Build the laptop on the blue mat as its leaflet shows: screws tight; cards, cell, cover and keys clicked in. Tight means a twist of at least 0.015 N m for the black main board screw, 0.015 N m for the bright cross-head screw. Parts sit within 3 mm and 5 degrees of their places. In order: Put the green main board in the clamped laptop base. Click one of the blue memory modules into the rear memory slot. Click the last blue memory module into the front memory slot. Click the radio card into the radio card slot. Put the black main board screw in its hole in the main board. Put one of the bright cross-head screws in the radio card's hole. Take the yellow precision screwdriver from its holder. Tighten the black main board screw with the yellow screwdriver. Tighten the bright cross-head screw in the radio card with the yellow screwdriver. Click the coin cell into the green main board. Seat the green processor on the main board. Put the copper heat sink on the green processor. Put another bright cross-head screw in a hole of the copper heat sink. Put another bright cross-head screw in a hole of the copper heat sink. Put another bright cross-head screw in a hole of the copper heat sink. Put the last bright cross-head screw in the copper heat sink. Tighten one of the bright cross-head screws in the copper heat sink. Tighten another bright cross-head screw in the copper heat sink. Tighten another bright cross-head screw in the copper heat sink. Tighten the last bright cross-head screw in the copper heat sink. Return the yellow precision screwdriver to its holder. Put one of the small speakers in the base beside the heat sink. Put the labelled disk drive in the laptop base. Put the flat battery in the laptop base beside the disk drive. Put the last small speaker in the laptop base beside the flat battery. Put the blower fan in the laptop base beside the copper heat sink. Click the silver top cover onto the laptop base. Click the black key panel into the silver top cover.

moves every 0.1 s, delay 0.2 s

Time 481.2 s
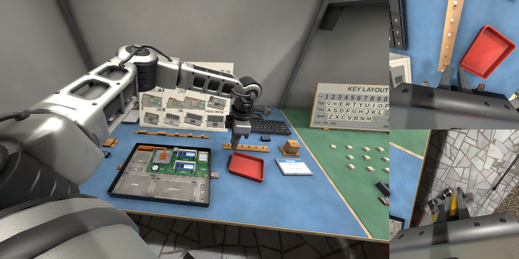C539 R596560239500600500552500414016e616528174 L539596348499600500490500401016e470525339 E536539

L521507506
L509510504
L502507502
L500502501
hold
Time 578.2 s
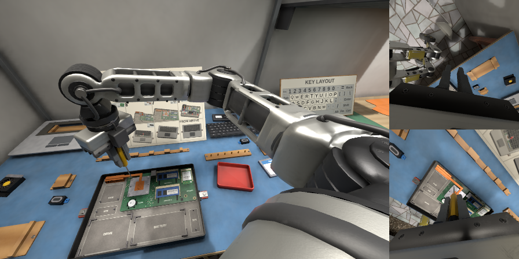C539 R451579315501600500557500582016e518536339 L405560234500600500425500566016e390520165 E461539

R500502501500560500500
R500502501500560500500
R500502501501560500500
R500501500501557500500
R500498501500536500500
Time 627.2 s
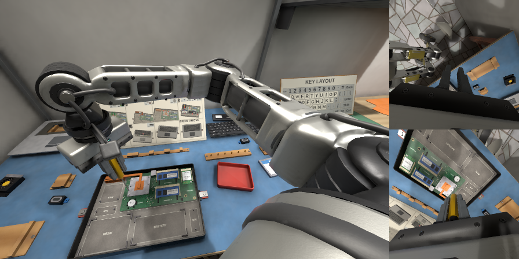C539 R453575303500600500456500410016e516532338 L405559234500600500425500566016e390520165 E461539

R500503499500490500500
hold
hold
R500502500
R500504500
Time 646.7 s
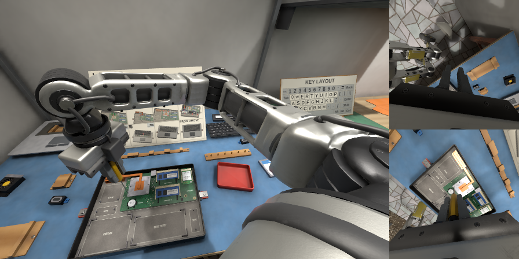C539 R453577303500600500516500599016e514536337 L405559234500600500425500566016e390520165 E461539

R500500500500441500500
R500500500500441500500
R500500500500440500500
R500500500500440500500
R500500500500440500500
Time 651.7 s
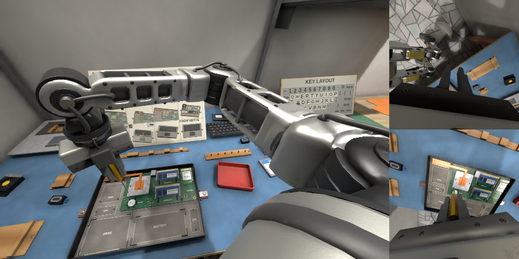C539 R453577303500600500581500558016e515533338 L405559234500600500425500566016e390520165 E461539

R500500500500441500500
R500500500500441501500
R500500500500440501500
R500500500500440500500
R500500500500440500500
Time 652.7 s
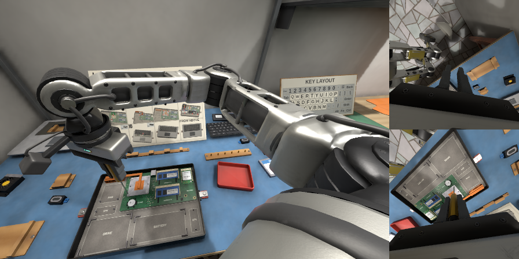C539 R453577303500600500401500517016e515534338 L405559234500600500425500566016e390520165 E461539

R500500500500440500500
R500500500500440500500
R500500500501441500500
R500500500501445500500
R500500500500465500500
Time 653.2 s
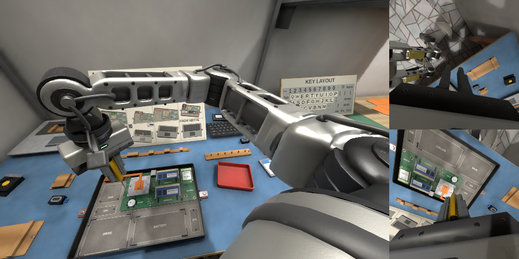C539 R453577303500600499442500419016e515535337 L405559234500600500425500566016e390520165 E461539

R500500500500487500500
hold
hold
R500503500
R500506500500504500500
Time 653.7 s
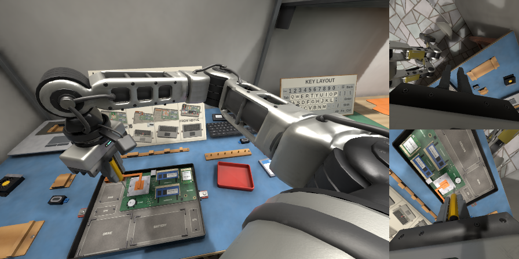C539 R453577303500600500481500402016e515535337 L405559234500600500425500566016e390520165 E461539

R500505500500525500500e502499501
R500502500500547500500
R500502500500557499500
R500502500499560499500
R501502500499560500500
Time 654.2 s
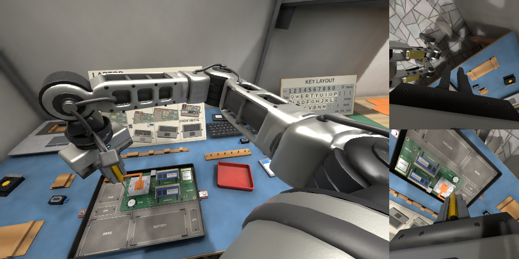C539 R453578303500600500439500421016e515535338 L405559234500600500425500566016e390520165 E461539

R501502499500560500500
R500502499500560500500
R500502499499560500500
R500502500499561500500
R500502500499561500500
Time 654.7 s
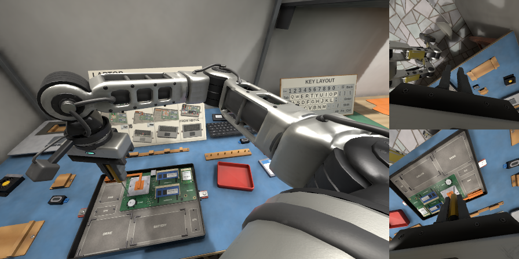C539 R453578303500600501400500509016e515535337 L405559234500600500425500566016e390520165 E461539

R500502499500560500500
R500502499500560500500
R500502500500560501500
R499502500500560501500
R499502500500561500500
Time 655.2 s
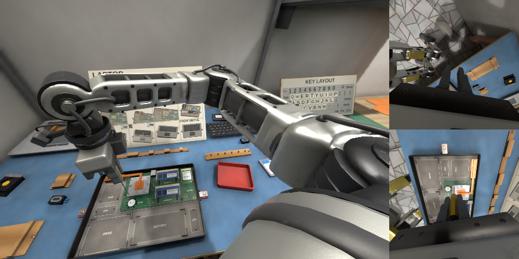C539 R453579303500600500476500597016e515535337 L405559234500600500425500566016e390520165 E461539

R499502500500561500500
R500502500500560500500
R500502500500560501500
R500502500500560500500
R499502501500560500500
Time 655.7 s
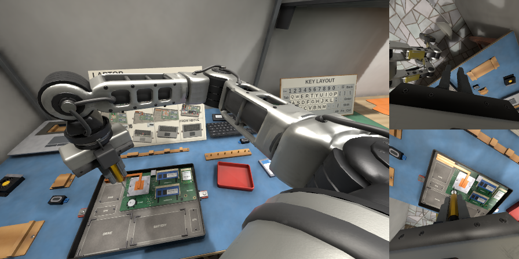C539 R453579303500600500569500572016e515535337 L405559234500600500425500566016e390520165 E461539

R500502501500561500500
R500501501501557500500
R500499500501536499500
R500496501500509499500
R500496501500477500500
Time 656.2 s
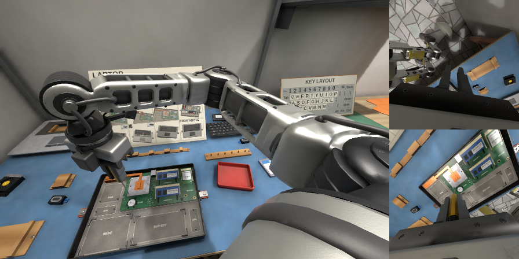C539 R453578302500600500594500465016e515536337 L405559234500600500425500566016e390520165 E461539

R500498500500453500500
R500499500500442500500
R500499500500441500500
R500500500500441501500
R500500500500440501500
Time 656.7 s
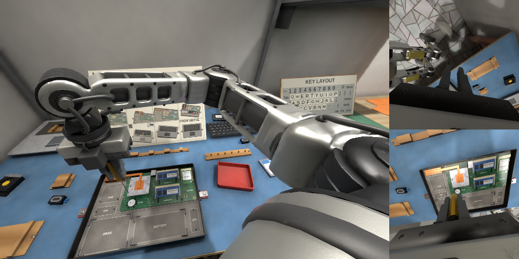C539 R453577303501600500596500529016e515535337 L405559234500600500425500566016e390520165 E461539

R500500500500440500500
R500500500500440500500
R500500500500440500500
R500500500500441500500
R500500500500441500500
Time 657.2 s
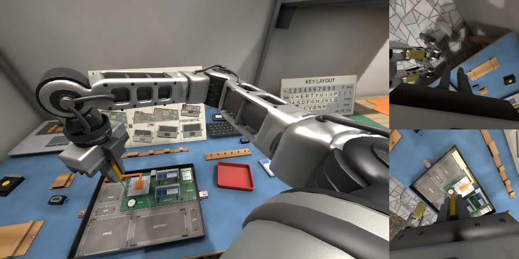C539 R453577303500600500516500599016e515535337 L405559234500600500425500566016e390520165 E461539

R500500500500440500500
R500500500500440500500
R500500500500440500500
R500500500500440500500
R500500500500440500500
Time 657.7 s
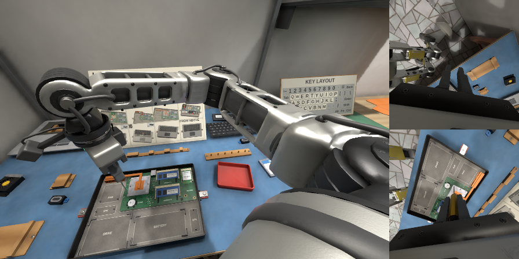C539 R453577303500600500418500557016e515535337 L405559234500600500425500566016e390520165 E461539

R500500500500440500500
R500500500500440500500
R500500500500441500500
R500500500500445500500
R500500500500465500500
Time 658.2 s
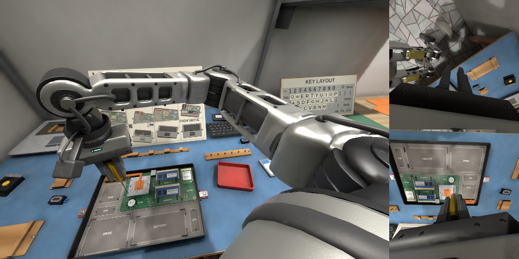C539 R453577303500600500413500451016e515535337 L405559234500600500425500566016e390520165 E461539

R500500500500487500500
hold
hold
R500504500
R500507500500504500500
R500506500500524500500
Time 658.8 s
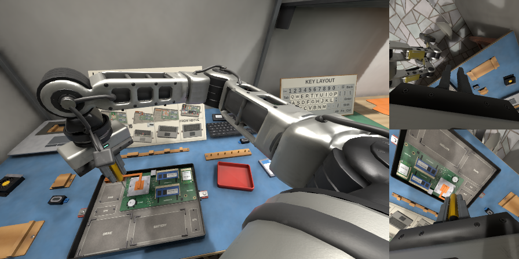C539 R453577303500600500441500419016e515535337 L405559234500600500425500566016e390520165 E461539

R500503499500545499500
R500503499500556499500
R501503499499558500500
R501503500499559501500
R500503500499559500500
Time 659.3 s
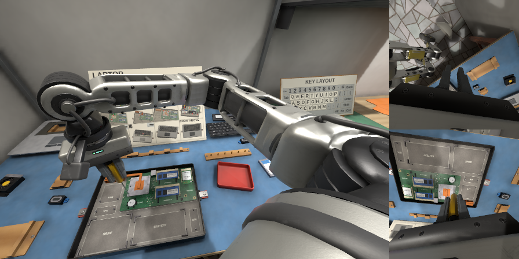C539 R453579303500600501407500463016e514536337 L405559234500600500425500566016e390520165 E461539

R500503499499558500500
R500503499500558500500
R500503499500559500500
R499503500499559500500
R499503500499558500500
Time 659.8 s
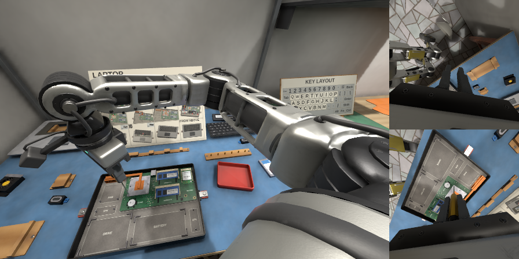C539 R453579303500600501424500565016e515537337 L405559234500600500425500566016e390520165 E461539

R500503500500558501500
R500503500500559501500
R499503500500559500500
R499503500500559500500
R500503500501559500500
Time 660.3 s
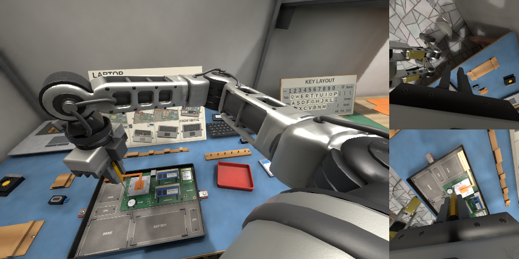C539 R453579303500600500511500599016e515537337 L405559234500600500425500566016e390520165 E461539

R500503501500559500500e502498501
R500503501500559500500
R500503501500559500500e502490501
R500503501501555500500
R500499501501535500500
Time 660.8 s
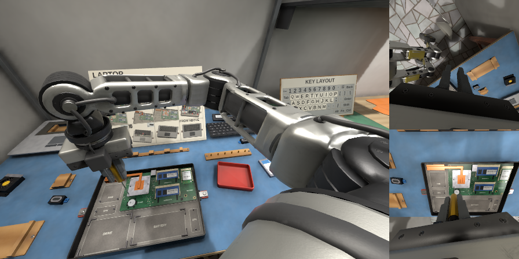C539 R453579303500600499593500536016e515537337 L405559234500600500425500566016e390520165 E461539

R500496501
R500495500
R500497499500500500500
hold
hold
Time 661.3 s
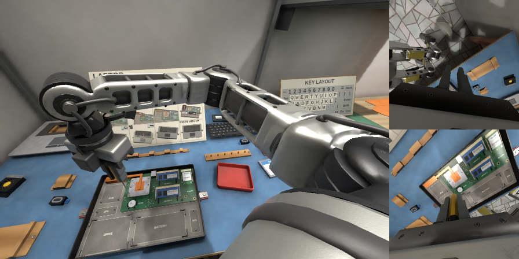C539 R453579303500600500597500474016e515535337 L405560234500600500425500566016e390520165 E461539

R503488502500497500500
R509476504500492500500e509479503
R524475509500483500500e524474507
R539482515500476500500e540484510
R547490519499472500500e549498510
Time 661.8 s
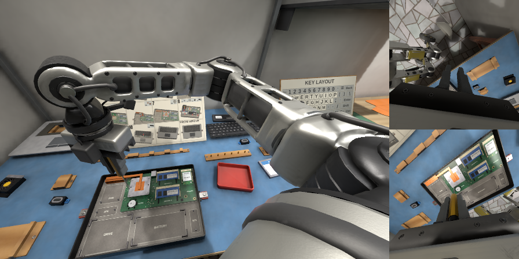C539 R455573303500600500598500479016e517531338 L405560234500600500425500566016e390520165 E461539

R550496520500471499500
R552499520500472499500
R552500520500472499500
R552500520500472499500
R552500520500472499500
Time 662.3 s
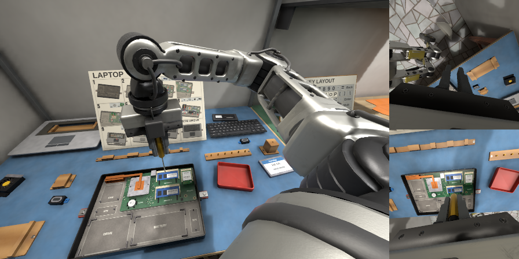C539 R482567314499600500594501534016e543528342 L405559234500600500425500566016e390520165 E461539

R551500521500472500500
R551499521500472500500
R551499520500471499500
R551500520500471499500
R551500520500472500500
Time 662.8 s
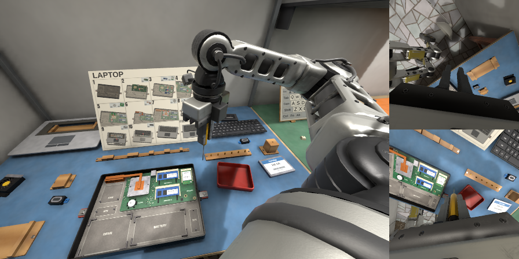C539 R507567324499600500568501573016e577531334 L405559234500600500425500566016e390520165 E461539

R552499520501472500500
R552499520501471499500
R551499520500471499500
R550499520500471500500
R551500520500471500500e518502468
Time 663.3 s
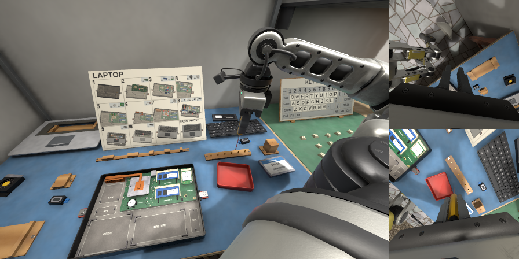C539 R538567336500600500516500599016e602530312 L405559234500600500425500566016e390520165 E461539

R551500520501471499500
R550499520501472499500
R545499518500475499500
R538501515500479500500e505492485
R524506510500486500500e503487489
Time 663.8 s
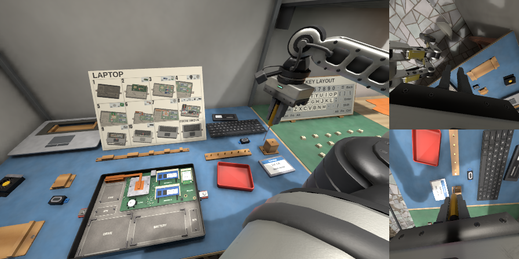C539 R563566346500600500469500595016e611530295 L405559234500600500425500566016e390520165 E461539

R511509505501492499500
R503507502
hold
hold
hold
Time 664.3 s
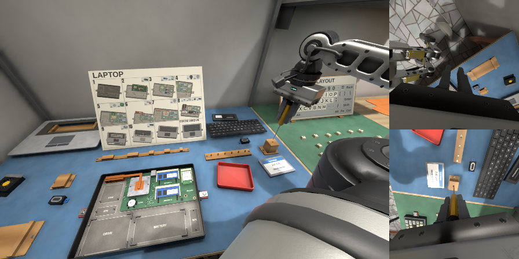C539 R575569350500600500449500586016e613526290 L405559234500600500425500566016e390520165 E461539

R500504499
R500509499
R500513499
R500515500
R500518500
R500520500
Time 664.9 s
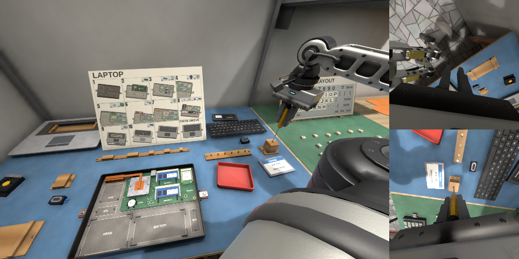C539 R575572350500600500449500586016e613526289 L405559234500600500425500566016e390520165 E461539

R500517500
R500512500
R500506500
hold
hold
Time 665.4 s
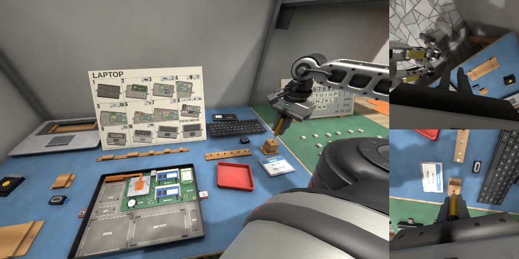C539 R575582350500600500449500586016e613526289 L405559234500600500425500566016e390520165 E461539

R500500500499500500520
hold
hold
hold
R500498500
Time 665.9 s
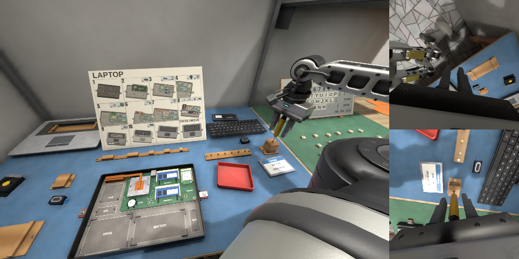C539 R575582350500600499449501586036e613526289 L405559234500600500425500566016e390520165 E461539

R500491500
R500482500
R500472500e500502501
R500465500e499504504
R500467500
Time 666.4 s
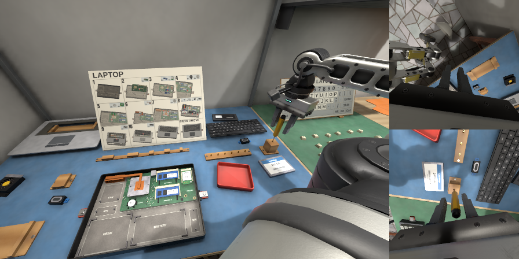C539 R575578350500600500449500586036e613525289 L405559234500600500425500566016e390520165 E461539

R500473500500500500500
R500481500e499494502
R500487500e499492501
R500494500e499495501
hold
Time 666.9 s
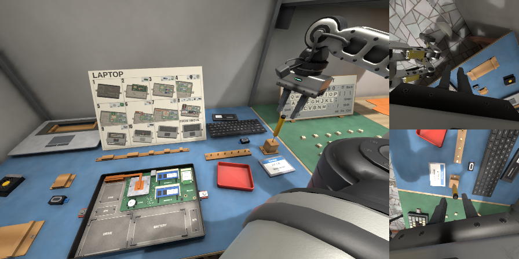C539 R575562350500600500449500586036e612525291 L405559234500600500425500566016e390520165 E461539

R500500500
hold
R500501500
R499509500499500500500
R499519501
R499528502499500499500
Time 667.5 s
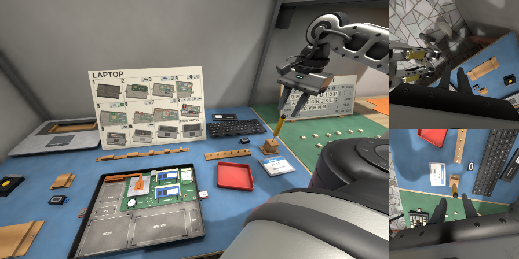C539 R575561350500600500449500586036e612524291 L405559234500600500425500566016e390520165 E461539

R499533501499500499500
R500532500
R501528499
R501520499500500500500
R500513500
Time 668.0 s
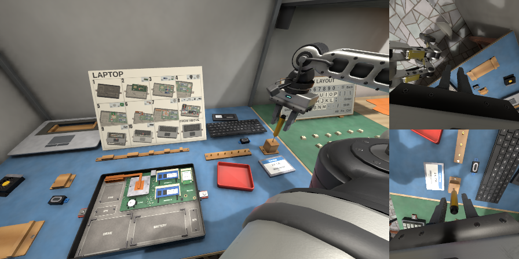C539 R574577350501600498449503586036e612523291 L405559234500600500425500566016e390520165 E461539

R500506500
R500502500
hold
hold
R500500500500500500464
hold
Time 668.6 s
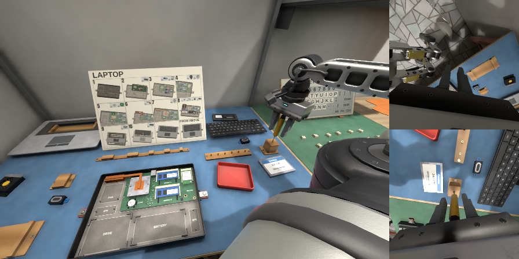C539 R574582350501600498449503586036e612523291 L405559234500600500425500566016e390520165 E461539

hold
hold
R500498500
R500487500
R499474500e500503501
